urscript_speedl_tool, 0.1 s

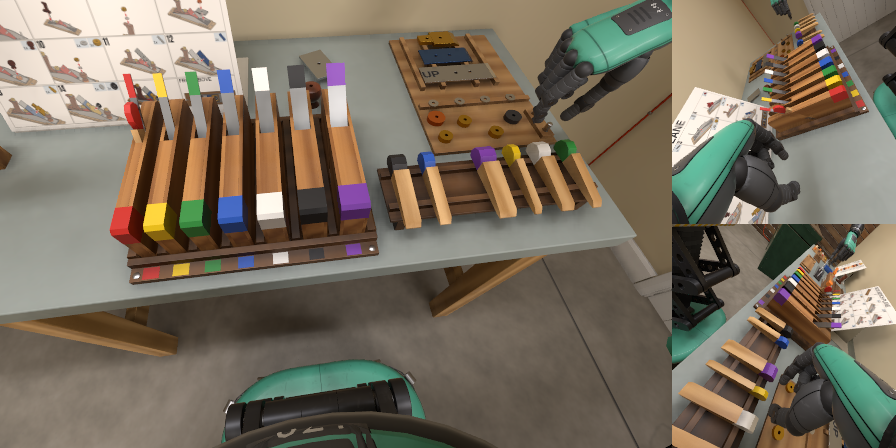R 314 279 335, -1 100 5, -99 -1 -14, 16, tips 15 25 124, 16 68 125, 6 44 74, -10 40 66, -22 39 59. L -446 226 244, 0 100 1, -89 1 -46, 18, tips 15 -24 125, 15 -70 126, 7 -43 74, -10 -40 66, -21 -39 60. Base. Camera 1196, 3 87 48, 100 -3 0

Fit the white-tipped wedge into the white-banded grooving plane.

speedl(in_tool([0.003, -0.040, 0.113, 0.02, 0.03, 0.00]), a=5) # right
rq_move(213) # right
set_thumb([0.000, 0.000, 0.000]) # right
set_index([0.000, 0.000, 0.000]) # right
set_middle([0.000, 0.000, 0.000]) # right
set_ring([0.000, 0.000, 0.000]) # right
set_little([0.000, 0.000, 0.000]) # right
speedl(in_tool([0.000, 0.000, 0.000, 0.00, 0.00, 0.00]), a=5) # left
rq_move(206) # left
set_thumb([0.000, 0.000, 0.000]) # left
set_index([0.000, 0.000, 0.000]) # left
set_middle([0.000, 0.000, 0.000]) # left
set_ring([0.000, 0.000, 0.000]) # left
set_little([0.000, 0.000, 0.000]) # left
set_base([0.000, 0.000, 0.00])
